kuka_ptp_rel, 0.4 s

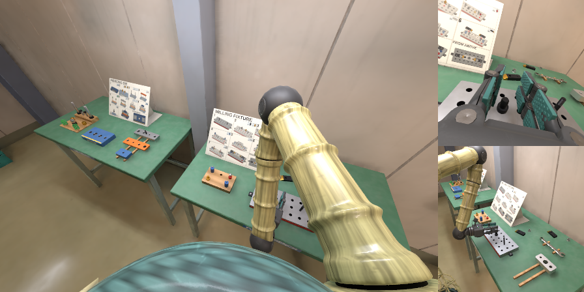R joints 102 -19 9 132 -140 -111 15, 565 -155 946, 95 -29 -11, -29 -96 0, 32. Torso joints 791. Base. Camera 131 20 1643, 69 17 -70, 24 -97 0

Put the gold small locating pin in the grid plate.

PTP_REL {A1 11.64, A2 6.24, A3 7.28, A4 6.11, A5 -3.17, A6 17.04, A7 -7.12}
GRIP(39.2)
